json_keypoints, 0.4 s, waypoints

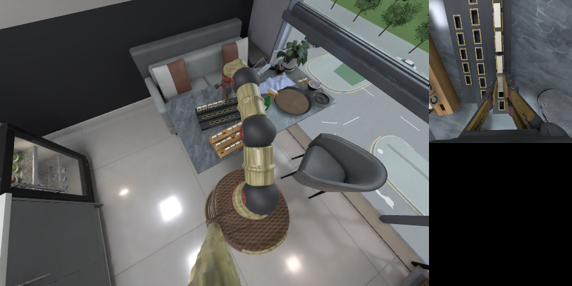R 789 -171 114, 0 -1 -100, 100 3 0, 11. Base. Camera 41 170 1017, 41 -14 -90, -31 -95 0
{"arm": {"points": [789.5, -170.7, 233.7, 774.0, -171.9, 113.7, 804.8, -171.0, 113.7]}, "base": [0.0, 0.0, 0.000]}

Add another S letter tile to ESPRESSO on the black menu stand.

{"arm": {"points": [789.5, -170.8, 227.7, 775.6, -172.0, 107.7, 803.8, -171.2, 107.8]}, "base": [0.4, 0.0, 0.000]}
